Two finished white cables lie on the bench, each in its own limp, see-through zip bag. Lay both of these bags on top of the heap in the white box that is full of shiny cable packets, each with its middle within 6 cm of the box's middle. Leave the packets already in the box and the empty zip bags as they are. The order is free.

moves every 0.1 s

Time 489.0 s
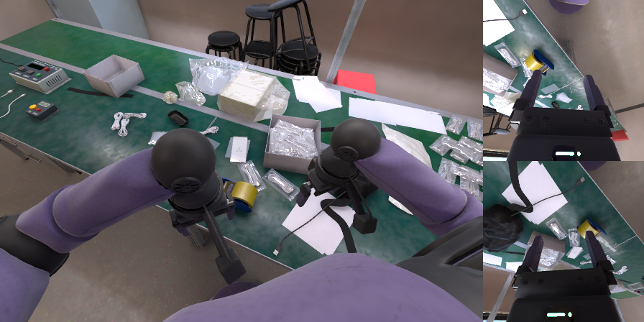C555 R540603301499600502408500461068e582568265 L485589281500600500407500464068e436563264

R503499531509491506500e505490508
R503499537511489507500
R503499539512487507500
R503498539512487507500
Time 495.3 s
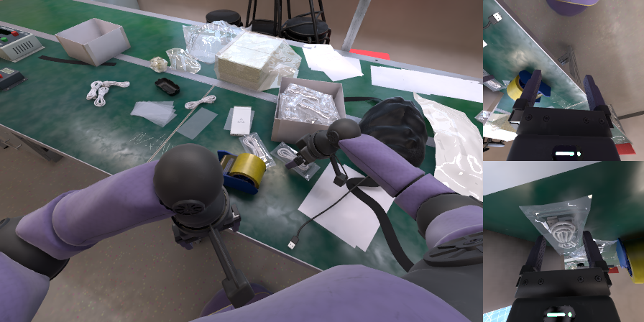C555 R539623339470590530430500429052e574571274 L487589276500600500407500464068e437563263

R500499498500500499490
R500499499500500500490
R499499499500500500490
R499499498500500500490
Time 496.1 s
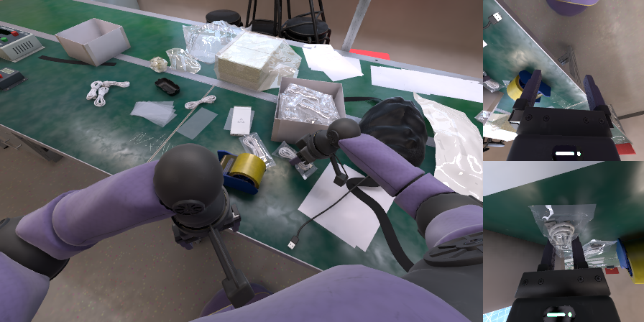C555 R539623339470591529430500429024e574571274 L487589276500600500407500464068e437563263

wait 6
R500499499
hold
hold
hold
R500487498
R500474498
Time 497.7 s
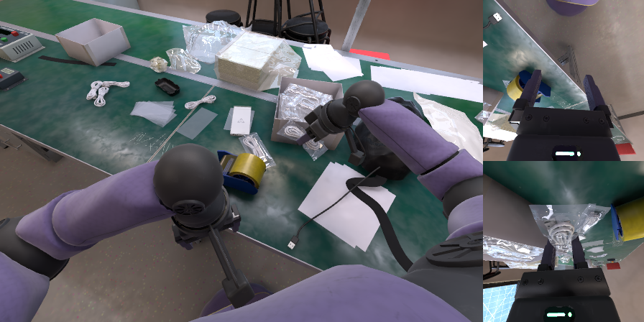C555 R540599341471591531427500431024e579562276 L487589276500600500407500464068e437563263

R507463514500509500500
R507475514500508500500
R504486508501505500500
R501495501501502500500
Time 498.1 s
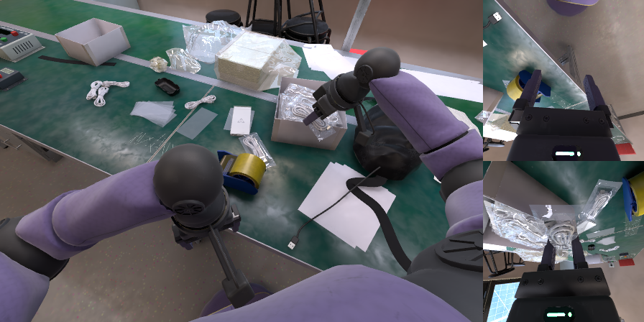C555 R542590346474591534421500439024e578559281 L487589275500600500407500464068e437563262

hold
hold
hold
R503499506500506500500
R507498514500512500500
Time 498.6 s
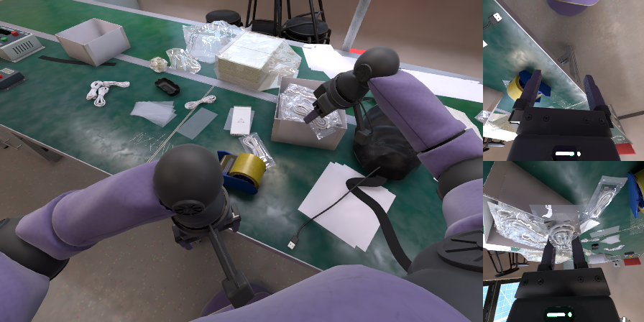C555 R544590349476591535417500444024e578559281 L487589275500600500407500464068e437563263

R510498518500515500500
R511498519500516499500
R511497519501517499500
R511497519501517500500
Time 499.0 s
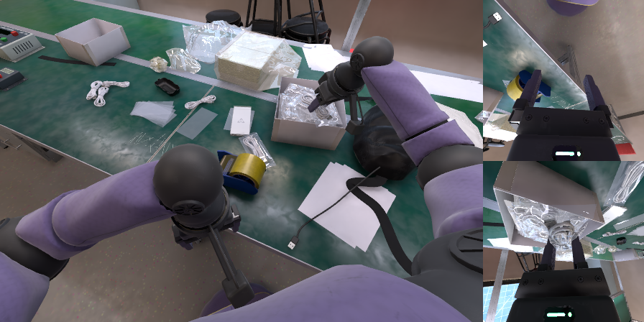C555 R549589358486591539406500466024e573559286 L487589275500600500407500464068e437563262

R512497519501517500500
R512498520501517499500
R511498520501517499500
R511498519501517500500
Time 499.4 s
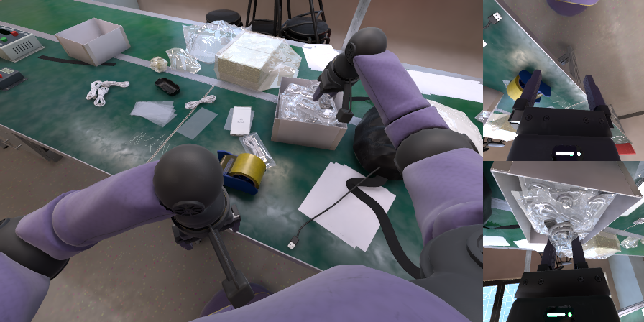C555 R554589368496591542400500491024e566557292 L487589275500600500407500464068e437563262

R511500518501517500500
R510503517500516499500
R508507515500511499500
R505512512501505499500
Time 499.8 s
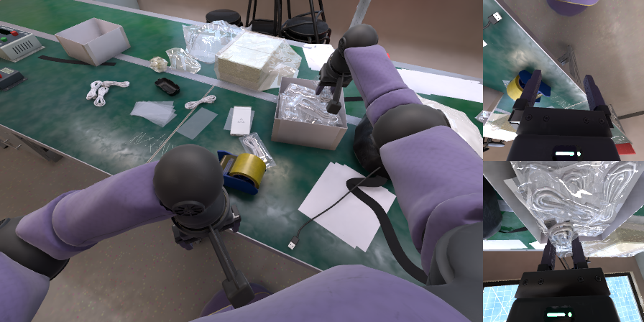C555 R558592376504591541401500510024e557552299 L487589275500600500407500464068e438563262

R503514507
R501513503501501500519
R500508499
hold
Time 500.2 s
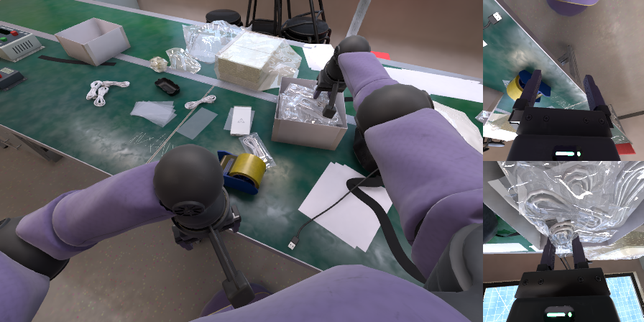C555 R559598378505591542401500512032e550547302 L487589275500600500407500464068e438563262

hold
hold
hold
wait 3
R499487493
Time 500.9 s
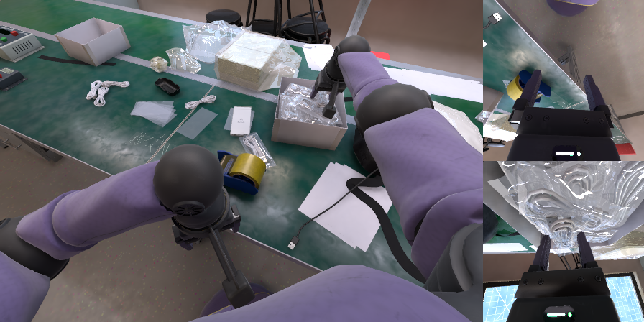C555 R559597378505591542401500512043e550547302 L487589275500600500407500464068e438563262

R497475488500499500526
R488471480500497500500
R477474473500494500500
R465487469500489500500
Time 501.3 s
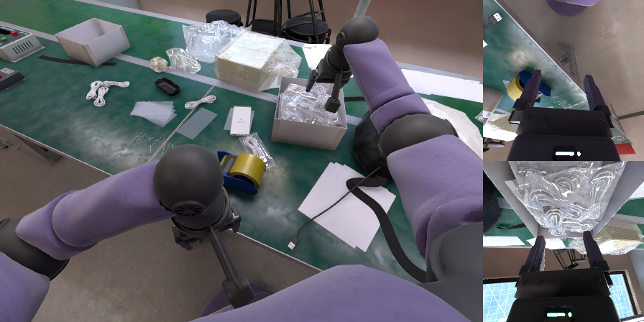C555 R552586370502590543400500505067e560555296 L487589275500600500407500464068e437563262

R457500469499485500500
R454506469499483500500
R454507468499483501500
R455507468499483501500
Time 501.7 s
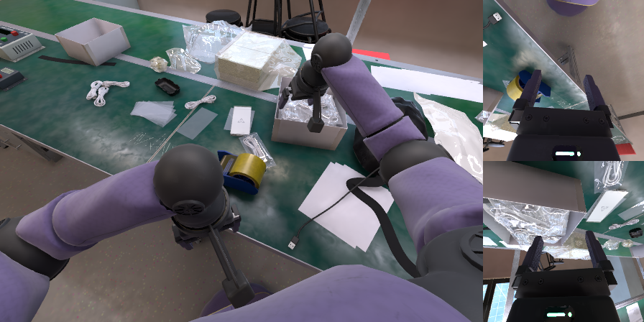C555 R532588357492591542402501480068e563562291 L487589275500600500407500464068e438563262

R456510469500483500500
R458517471500483501500
R463524474499484501500
R475527483499487500500
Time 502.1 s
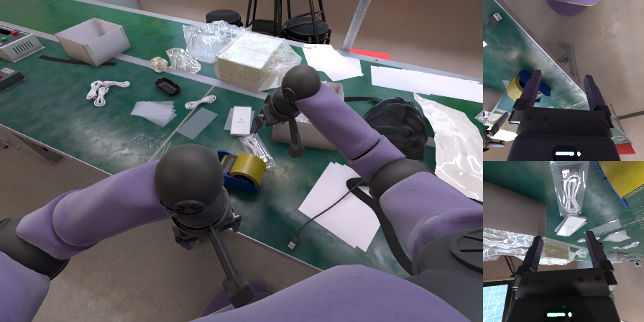C555 R516597346482591539410501457068e561569288 L488589275500600500407500464068e438563263

R488524491500490500500
R496514495500494501500
hold
hold
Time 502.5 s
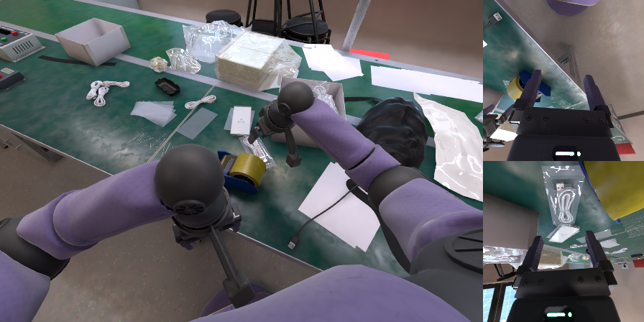C555 R514603345479591537413500451068e560571286 L488589275500600500407500464068e438563263

hold
R498507501
R496517504500499500500
R494525506500498499500
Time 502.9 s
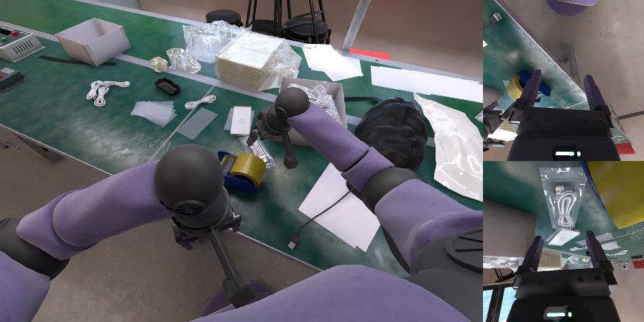C555 R513608346479591536413500450068e559572286 L488589275500600500407500464068e438563263

R493529506500498499500
R494525505
R496520503500499500500
R497517502
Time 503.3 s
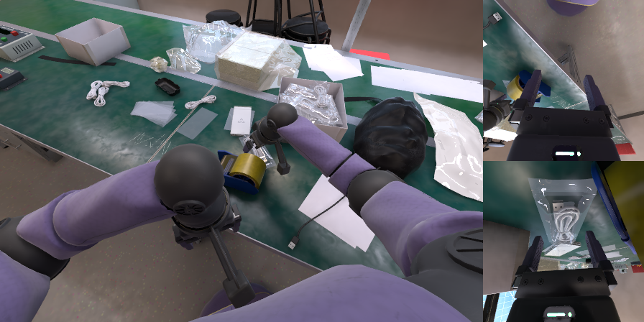C555 R511619349478591536415500448068e554574286 L488589275500600500407500464068e438563263

R497514502
R499507500
R499501499
hold
R500499498500500500460
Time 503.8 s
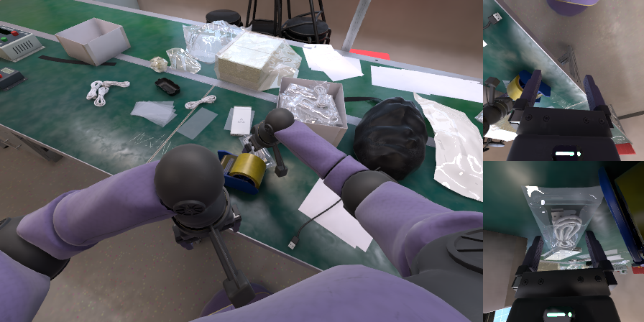C555 R510622350478591536415500448068e551575286 L488589275500600500407500464068e438563263

R500499498500500500460
R500499498500500500460
R500498498501500500460
R500498499501500500490
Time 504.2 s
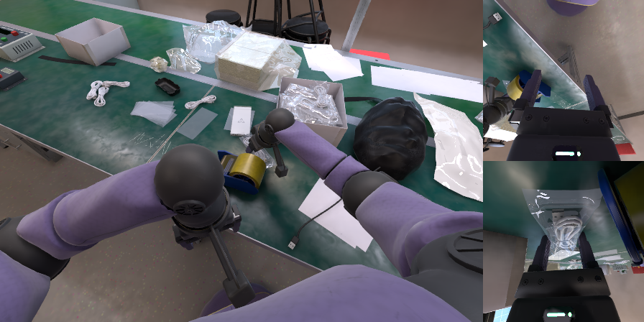C555 R510622350478591536415500448037e552575286 L488589275500600500407500464068e438563263

R499499499500500500490
R499500498500500500490
R500499498500500500490
R500499498500500500490
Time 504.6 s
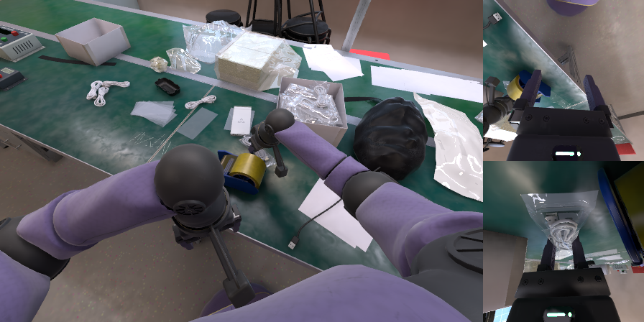C555 R510622350478591536415500448024e552575286 L488589275500600500407500464068e438563263

R500499499500500500490
R500499499500500500490
hold
R499499498
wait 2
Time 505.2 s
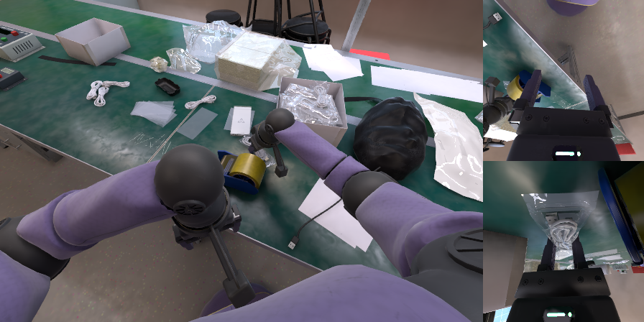C555 R510622350478591536415500448024e552575286 L488589275500600500407500464068e438563263

hold
hold
R500487499
R500474499
R500462498
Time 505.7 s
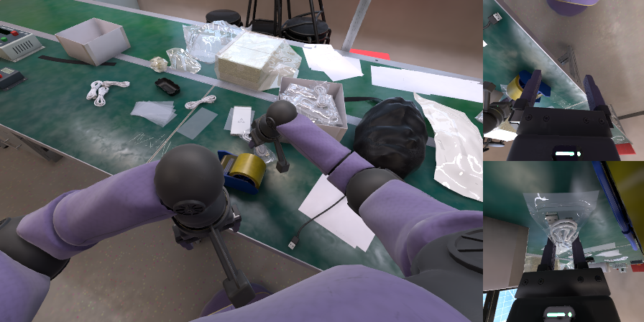C555 R510615350478591536415500448024e553574286 L488589275500600500407500464068e438563262

R501452500500501500500
R505450504500503500500
R510452508500505500500e503480515
R513462510500506500500
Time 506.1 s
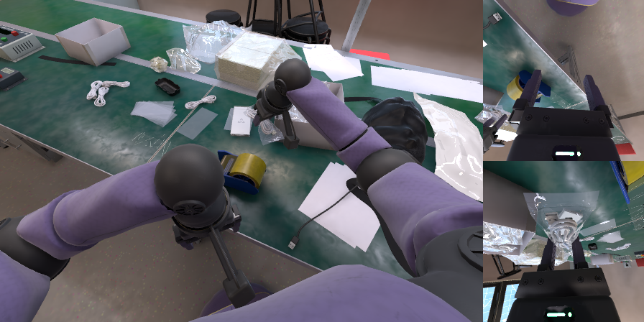C555 R513594352480591537412500453024e556567291 L488589275500600500407500464068e438563262

R512474509500506500500
R507487505500504500500
R502495501
hold
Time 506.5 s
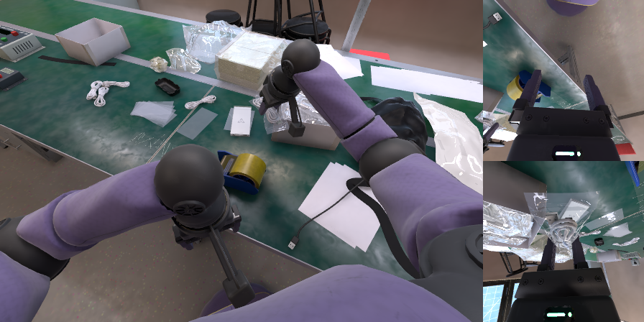C555 R516590355482591538410500457024e556564293 L488589275500600500407500464068e438563262

R499499498
hold
hold
R509499506500505500500
R520498513500511500500
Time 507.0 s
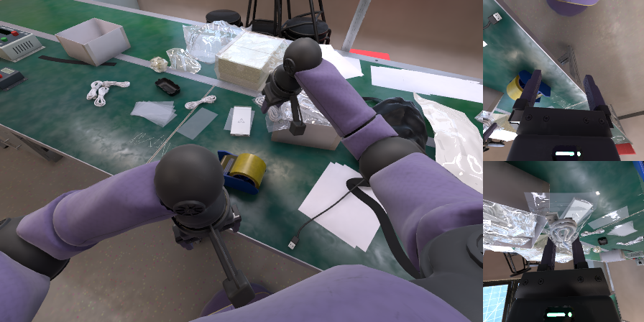C555 R519590357484591538408500462024e556563294 L488589275500600500407500464068e438563262

R527497518501515500500
R530497522501517499500
R532497523500518499500
R533497522501519500500
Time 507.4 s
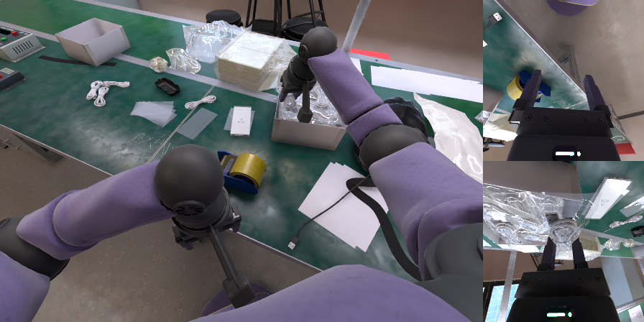C555 R533589367494591541401500487024e555559296 L488589275500600500407500464068e438563262

R533498522501519500500
R530500522501517499500
R523507518501513499500
R515513513501508499500
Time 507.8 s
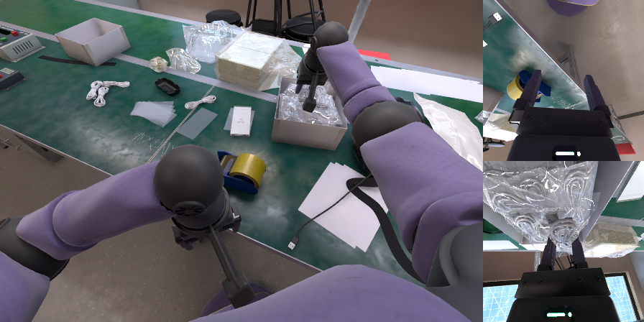C555 R544592377504591541400500510024e550553300 L487589275500600500407500464068e438563262

R508515508
R503515503501501499519
R500509499
hold
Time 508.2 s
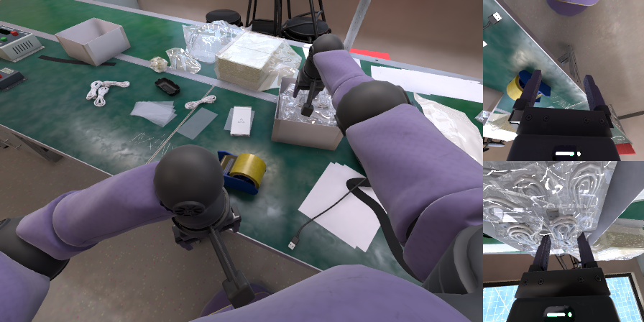C555 R546598380505591542401500512043e543547303 L488589275500600500407500464068e438563262

hold
hold
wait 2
R499487492
R499475488500500500525
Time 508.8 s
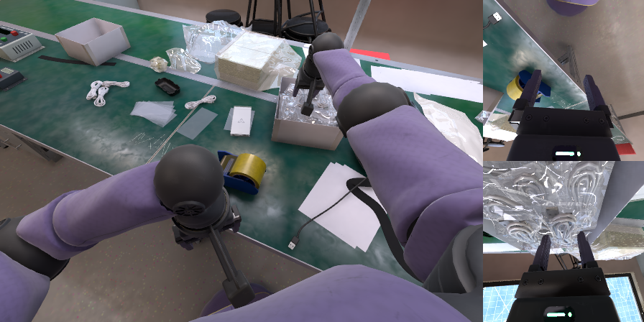C555 R546596380505591542401500511043e546549303 L488589275500600500407500464068e438563262

R499468479
R497465472
R496468464
R494474455
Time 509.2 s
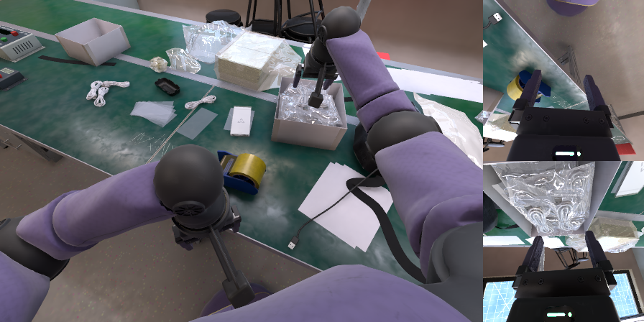C555 R545581369505590542401501512068e558556297 L487589275500600500407500464068e438563262

R495481457
R497486467e515502491
R498492480e508498496
R499497491
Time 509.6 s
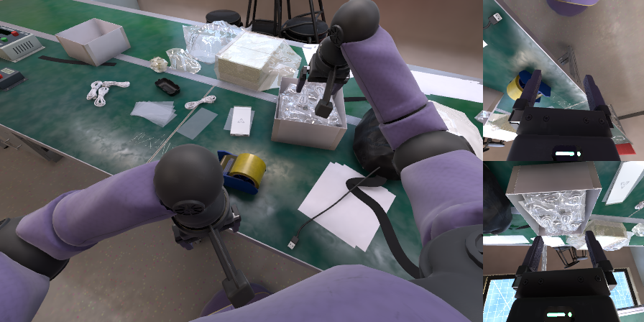C555 R543575355506590543401501512068e566558292 L487589275500600500407500464068e437563262

R499499497
hold
hold
hold
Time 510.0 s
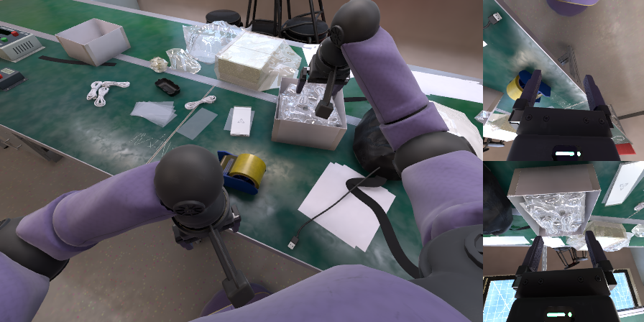C555 R543575355505591542401500512068e566558292 L487589275500600500407500464068e438563262

hold
hold
hold
hold
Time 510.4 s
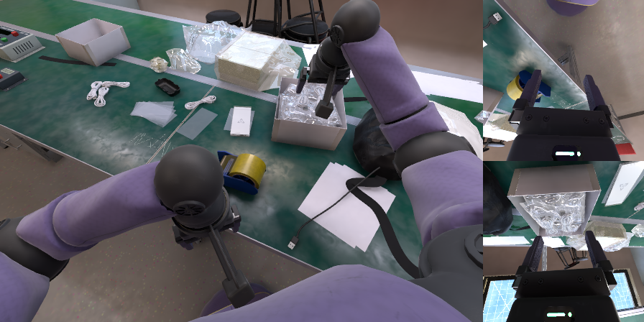C555 R543575355505591542401500512068e566558292 L487589275500600500407500464068e438563262

hold
hold
hold
hold
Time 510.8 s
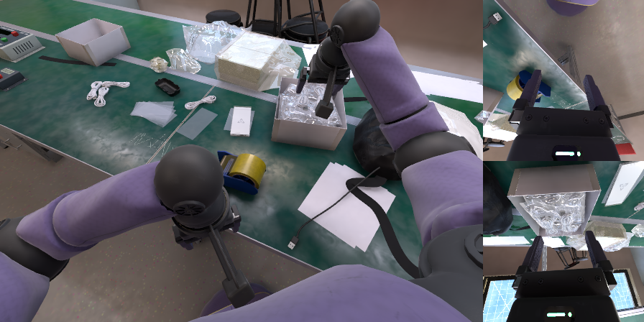C555 R543575355505591542401500512068e566558292 L487589275500600500407500464068e438563262

done
